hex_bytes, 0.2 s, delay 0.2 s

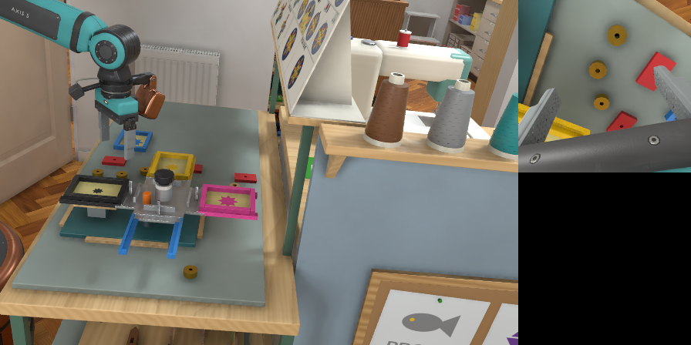R -268 522 1070, 0 100 -1, -67 0 74, 102. Camera 620, 5 46 89, 99 -11 0

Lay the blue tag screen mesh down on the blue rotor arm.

5AA942893817807523127
